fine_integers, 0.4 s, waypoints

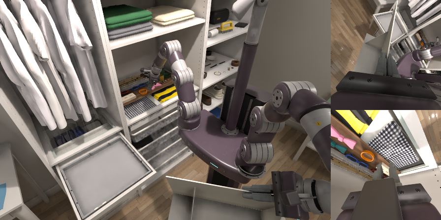R -26 -672 200, 16 -37 -92, 56 80 -22, 20. L 327 283 462, 23 -72 -65, -70 -59 40, 7. Base. Camera 648 347 959, -49 -61 -63, -76 65 -4
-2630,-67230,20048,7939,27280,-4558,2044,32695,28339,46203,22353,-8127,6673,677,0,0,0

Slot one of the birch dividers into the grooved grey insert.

2307,-66257,15476,2608,30585,-1222,2044,32703,28304,46265,22322,-8096,6664,0,-4,2,4
